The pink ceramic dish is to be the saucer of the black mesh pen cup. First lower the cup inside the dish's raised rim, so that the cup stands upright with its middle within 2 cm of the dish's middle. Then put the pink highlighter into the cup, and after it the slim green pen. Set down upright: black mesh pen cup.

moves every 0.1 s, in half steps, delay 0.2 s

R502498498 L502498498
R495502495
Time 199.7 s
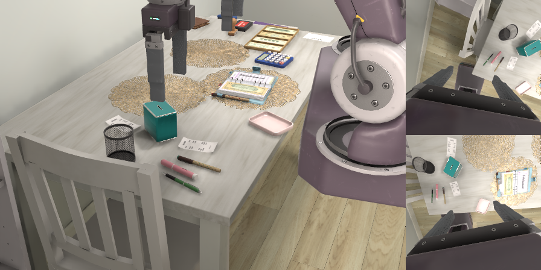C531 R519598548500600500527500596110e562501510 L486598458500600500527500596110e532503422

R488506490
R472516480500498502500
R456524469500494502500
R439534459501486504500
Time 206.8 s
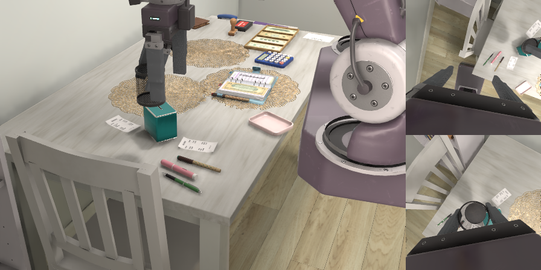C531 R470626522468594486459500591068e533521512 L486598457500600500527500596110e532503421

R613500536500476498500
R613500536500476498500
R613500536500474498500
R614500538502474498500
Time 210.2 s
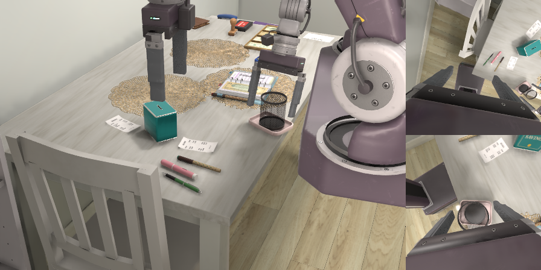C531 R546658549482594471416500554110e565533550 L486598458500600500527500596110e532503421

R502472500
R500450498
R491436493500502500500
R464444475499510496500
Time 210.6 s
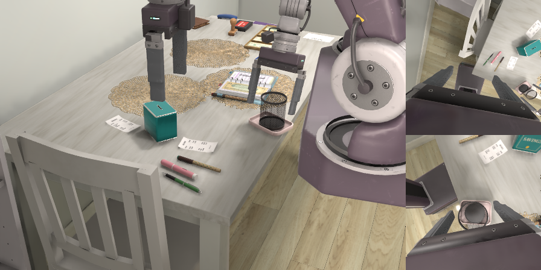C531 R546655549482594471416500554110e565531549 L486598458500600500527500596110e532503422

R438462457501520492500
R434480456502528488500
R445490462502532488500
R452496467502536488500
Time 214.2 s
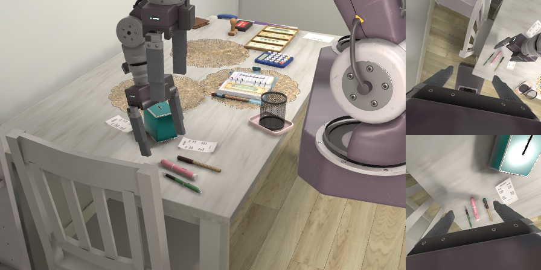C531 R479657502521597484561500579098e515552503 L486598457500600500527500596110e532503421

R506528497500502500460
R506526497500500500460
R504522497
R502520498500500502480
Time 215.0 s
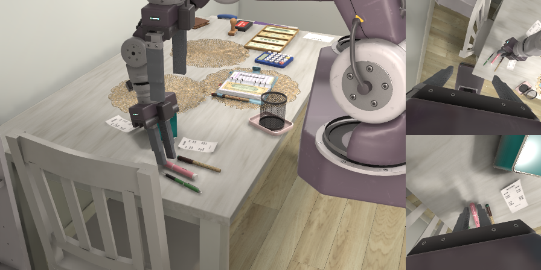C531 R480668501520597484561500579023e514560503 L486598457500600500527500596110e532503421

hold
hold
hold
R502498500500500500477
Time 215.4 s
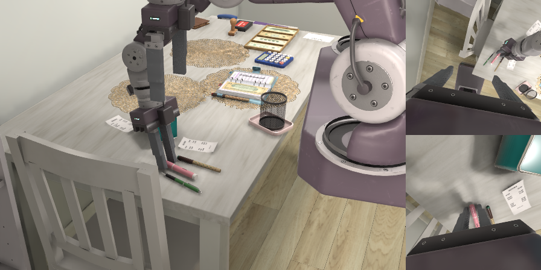C531 R480670501520597484561500579023e514562503 L486598457500600500527500596110e532503421

hold
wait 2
R502494498
R502486498
R504474499
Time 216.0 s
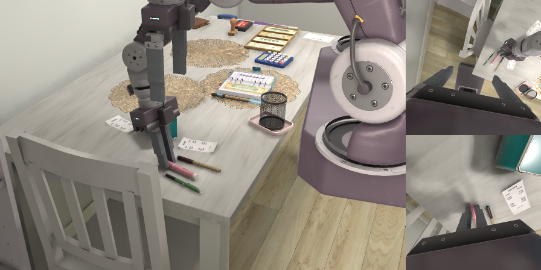C531 R481670501520597484561500579013e514562503 L486598457500600500527500596110e532503421

R507462503
R518454513500496502500
R535448527499490508500
R544450533499484516500
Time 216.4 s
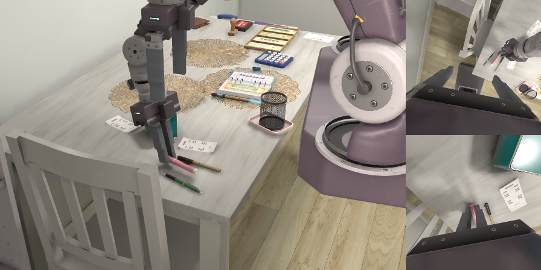C531 R481665501519597484561501579013e515557503 L486598457500600500527500596110e532503421

R546458531500478522500
R541466528500474526500
R537470526498474527500
R534472525498474525500
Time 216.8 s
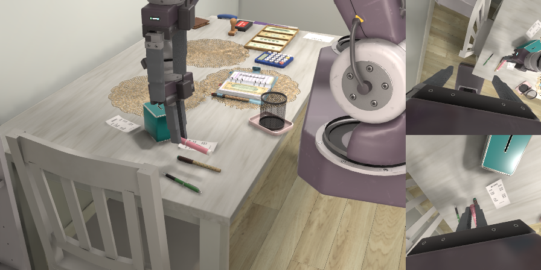C531 R489656507510598485552508585013e521538507 L486598457500600500527500596110e532503421

R532476521498476525500
R529478520500478522500
R525480518499480518500
R523482517499482516500
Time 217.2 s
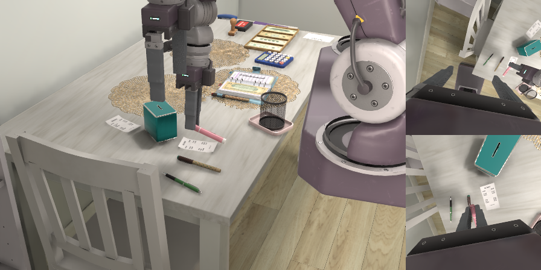C531 R496650513493598484533517593013e529527512 L486598457500600500527500596110e532503421

R523484515499482516500
R523484515501482518500
R525482514499482518500
R527480516499480518500
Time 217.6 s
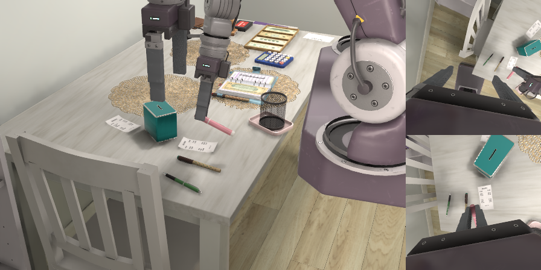C531 R501646517482597482518521596013e535522517 L486598457500600500527500596110e532503421

R529480518499478520500
R529476520500476524500
R534474523499474529500
R536472523499472529500
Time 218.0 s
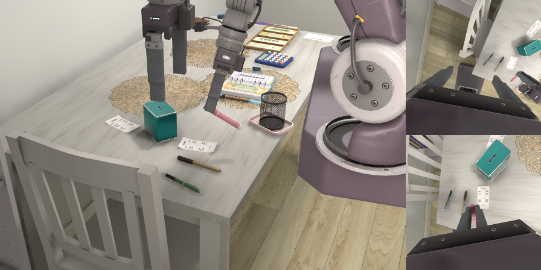C531 R506642521471593478501523597013e542518523 L486598457500600500527500596110e532503421

R536472523499472529500
R536472523498472527500
R538474522498474527500
R538474522498474527500
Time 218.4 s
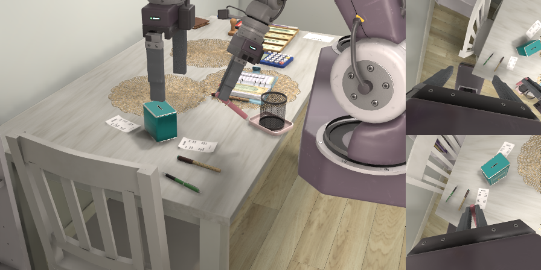C531 R513637526457585470478522595013e553517532 L486598458500600500527500596110e532503422

R538472522499474529500
R538472522499472529500
R538472522498472527500
R540472524498474527500
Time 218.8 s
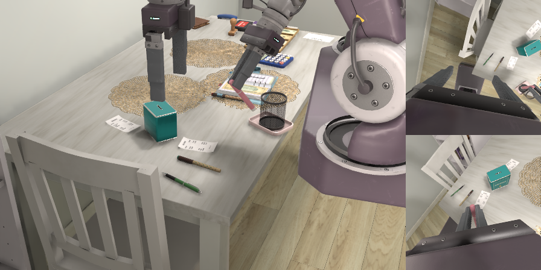C531 R521631531447575460456516588013e564519540 L486598458500600500527500596110e532503422

R545472525499474529500
R551472528498476525500
R556474532499482518500
R547486529500490510500
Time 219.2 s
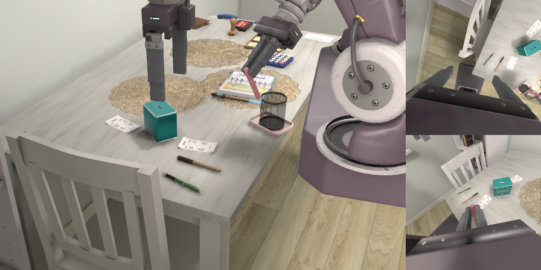C531 R530625537442563448437506578013e574524547 L486598458500600500527500596110e532503421

R529504520499496504500
R514512510
hold
R500500498502500500500
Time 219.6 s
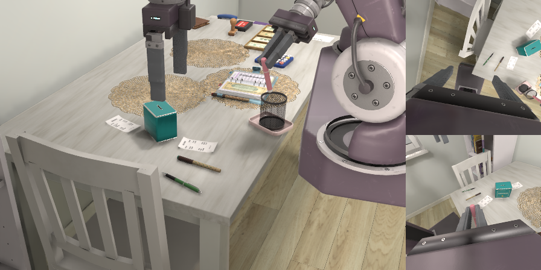C531 R539623543441557443430500572013e581528551 L486598458500600500527500596110e532503421

hold
R500498498
hold
hold
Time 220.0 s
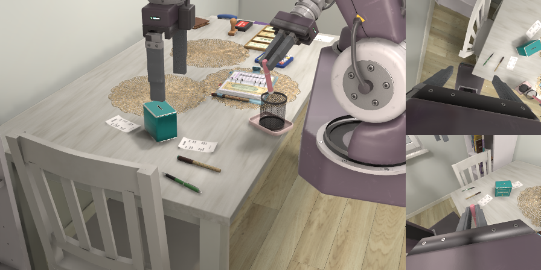C531 R540624543441557443430500572013e581529551 L486598458500600500527500596110e532503421

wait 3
R502508500
R505518503
R509534509
R514548512
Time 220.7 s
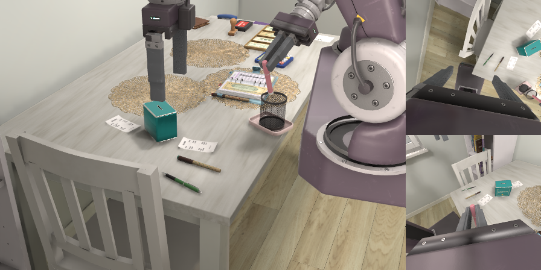C531 R540625543441557443430500572013e581529552 L486598457500600500527500596110e532503421

R516560514
R516564514
R516558514
R514548512
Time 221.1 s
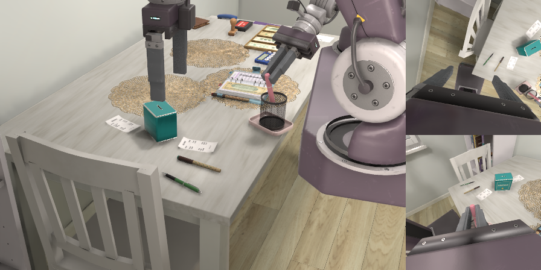C531 R543636546441557442430500571013e583539556 L486598458500600500527500596110e532503421

R509534507
R507524503
R507518503
R505514503
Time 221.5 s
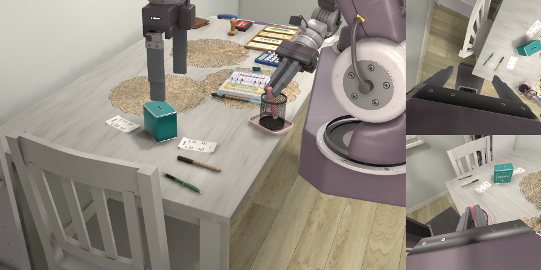C531 R545646549441557443430500571013e585549559 L486598458500600500527500596110e532503421

hold
hold
hold
R500500500500500500514
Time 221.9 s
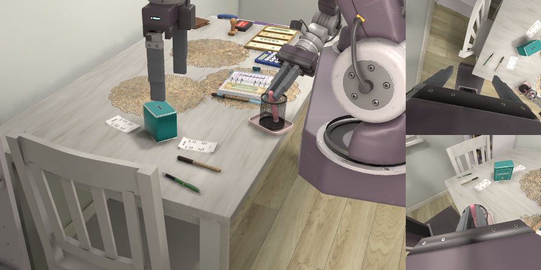C531 R546648549441557443430500572013e586552560 L486598458500600500527500596110e532503421

hold
hold
R500498498
R504492499
R509482505
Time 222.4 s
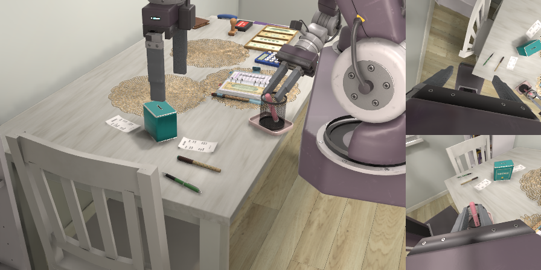C531 R546648549441557443430500572027e586552560 L486598458500600500527500596110e532503421

R512466510
R514448514
R495448497500502498500
R458462464501508492500
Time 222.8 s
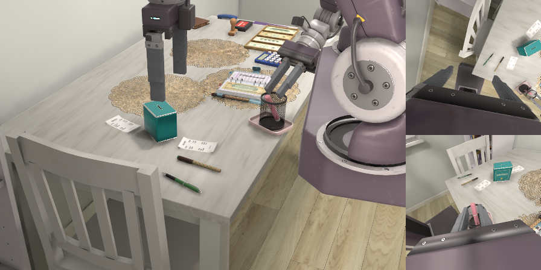C531 R547645551441557443430500572027e587549560 L486598458500600500527500596110e532503421

R436480445501516484500 L500500498
R439494447500522476500
R448504456500526474500
R455506461502528473500
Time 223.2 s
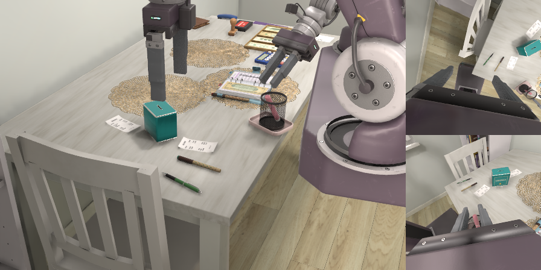C531 R541637546442561447435504576027e582537555 L486598458500600500527500596110e532503421

R457506462502528473500
R459508462499526472500
R459508462499526472500
R459508462502526473500
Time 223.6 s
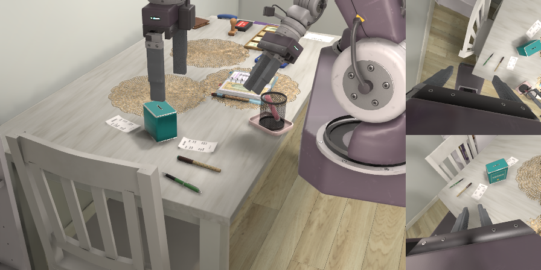C531 R530638537446573458453515587027e571527549 L486598458500600500527500596110e532504422

R459506460502526473500
R461506460502526473500
R461506462502526473500
R459506462502526473500
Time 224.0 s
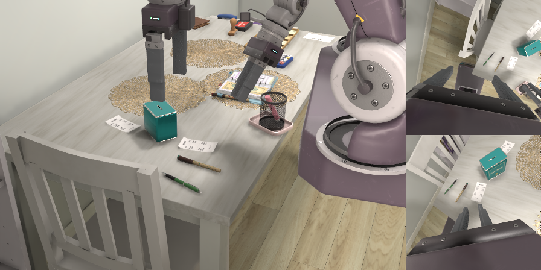C531 R521641529455583468474522594027e558521539 L486598458500600500527500596110e532504422

R459506462502526473500
R464506463500524476500
R468504467500522478500
R473502470501520482500
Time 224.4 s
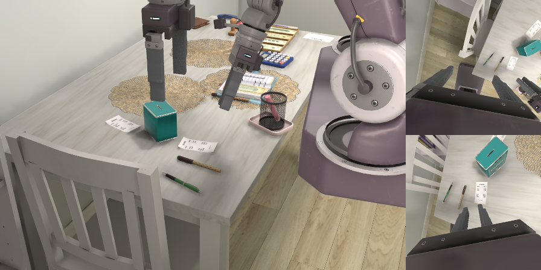C531 R513642522468592477498524597027e546518527 L486598458500600500527500596110e532504422

R476502476501518484500
R478502479500516486500
R478502479500516486500
R480502477500516486500
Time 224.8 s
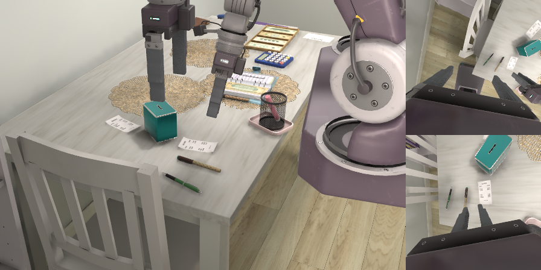C531 R506644515479596481515522596027e539518517 L486598458500600500527500596110e532503422

R480502477499516484500
R478502475499516484500
R475502472501518482500
R473504468501522480500
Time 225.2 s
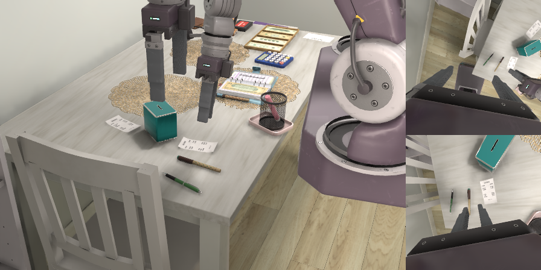C531 R502645511488598483528520594027e534520512 L486598458500600500527500596110e532503422

R468506465500524478500
R466508463502526473500
R463510459502528473500
R458512452502528473500
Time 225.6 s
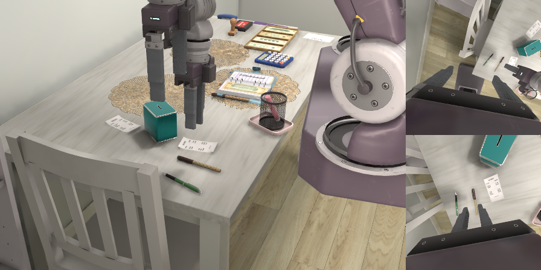C531 R495646505500599485544514589027e528524506 L486598458500600500527500596110e532503422

R453518449500524478500
R454524451499516484500
R465528461499510492500
R484528476
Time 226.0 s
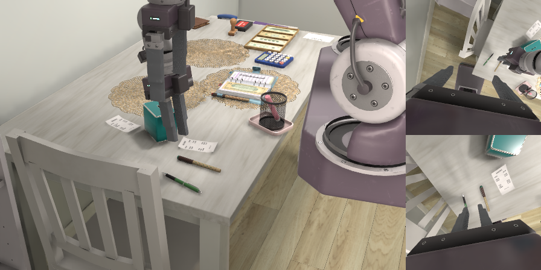C531 R486649495517597485561502579027e519537499 L486598457500600500527500596110e532503422

R494522491
hold
hold
hold
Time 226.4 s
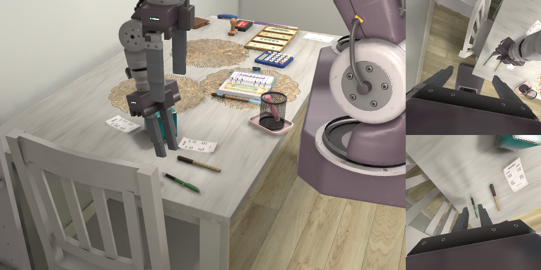C531 R482655490520597483565500576027e516547496 L486598457500600500527500596110e532503421

R504510497
R504524497
R506540497
R505550495
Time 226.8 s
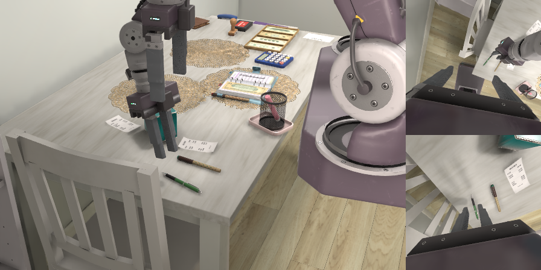C531 R482656490520597483565500576027e516547496 L486598457500600500527500596110e532503422

R507546495
R505536495
R504526497
R504520497
